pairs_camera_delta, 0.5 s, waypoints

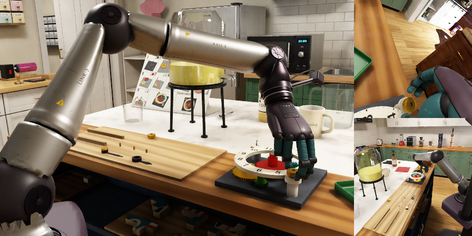R 242 103 705, 3 97 26, 15 25 -96, 37, tips 15 21 124, 24 72 125, 6 74 125, -10 41 61, -22 40 54. Base. Camera 359, -3 -97 -25

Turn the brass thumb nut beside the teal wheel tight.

position x=-1 y=+0 z=+1 rotation rx=-2.8 ry=-68.5 rz=-17.7 grip=+1 thumb thumb_x=+0 thumb_y=-1 thumb_z=+0 index index_x=+0 index_y=+0 index_z=+0 middle middle_x=+0 middle_y=-1 middle_z=+0 ring ring_x=+0 ring_y=+0 ring_z=+3 little little_x=+0 little_y=+0 little_z=+4 | base forward=-1 left=+1 turn_left=+0.0
